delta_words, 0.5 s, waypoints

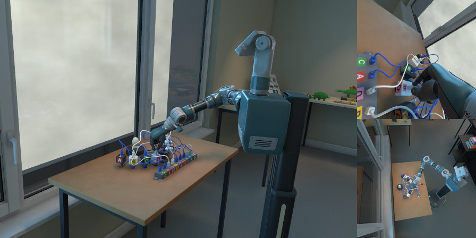R -81 612 1602, -7 98 20, -96 -1 -30, 0, tips 14 38 124, 16 56 125, 6 44 67, -10 42 59, -21 40 54. Base. Camera 714, 2 26 96, 100 -7 0

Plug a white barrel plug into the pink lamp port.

R left 1 away 1 tipright 1 open 16t501487500i499513500m500500506r500500505l500499505 B500500499
